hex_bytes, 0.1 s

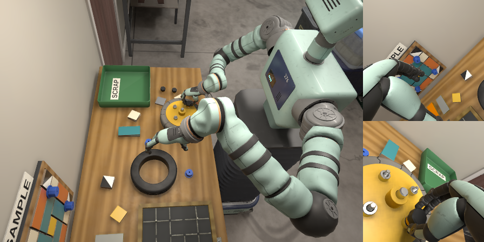R 116 890 710, 0 100 0, -94 0 33, 24, tips 13 21 104, 20 57 106, 5 58 106. L 14 588 304, 0 100 0, 100 0 7, 81, tips 13 10 103, 20 -89 104, 5 -89 105. Base. Camera 1898, 7 83 56, 100 -9 0

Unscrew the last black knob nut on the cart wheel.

7FC8038058097FE57BEA68068217FA8017F27FA8007F17F8800800800800800800000800800800800800800800800800800800800
